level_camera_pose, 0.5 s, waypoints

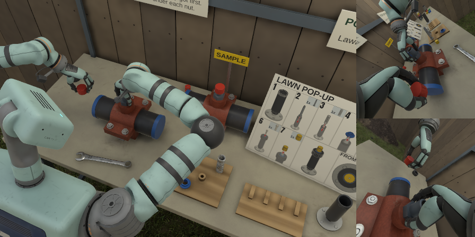R -197 862 796, 0 100 0, -59 0 80, 34, tips 8 14 104, 20 60 105, 6 62 106. L -353 846 833, -1 100 0, -99 0 -12, 27, tips 12 -18 104, 20 -58 106, 6 -58 105. Base. Camera 1018, 0 77 63, 100 1 0
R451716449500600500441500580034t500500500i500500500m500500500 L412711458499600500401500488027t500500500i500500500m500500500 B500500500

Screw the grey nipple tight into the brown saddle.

R451716449500600500441500581054t503491500i499511500m499510500 L412711458499600500401499488013t501479494i498511497m499509497
